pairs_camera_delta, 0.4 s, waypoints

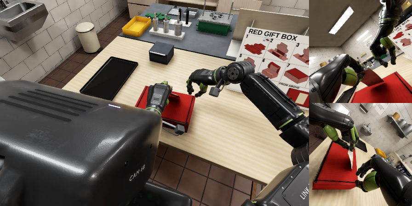R 163 -44 749, -7 54 84, -74 -60 32, 11, tips 15 31 124, 23 57 126, 6 58 125, -10 40 66, -22 39 59. L 54 -44 721, 27 -17 95, -13 97 21, 0, tips 12 -42 123, 23 -50 124, 5 -53 125, -10 -43 56, -22 -41 51. Base. Camera 1549, -5 -63 -77

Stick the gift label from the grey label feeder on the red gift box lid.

R: position x=+0 y=+0 z=+0 grip=-11 thumb thumb_x=+0 thumb_y=+8 thumb_z=+0 index index_x=+0 index_y=-6 index_z=+0 middle middle_x=+0 middle_y=-7 middle_z=+0 ring ring_x=+0 ring_y=+0 ring_z=+1 little little_x=+0 little_y=+0 little_z=+0 | L: position x=+0 y=-1 z=+0 rotation rx=+0.0 ry=+0.0 rz=+0.1 thumb thumb_x=+4 thumb_y=-22 thumb_z=-10 index index_x=-2 index_y=+10 index_z=-5 middle middle_x=+0 middle_y=+12 middle_z=-6 ring ring_x=+0 ring_y=+1 ring_z=+1 little little_x=+0 little_y=+0 little_z=+0 | base forward=+0 left=+0 turn_left=+0.0
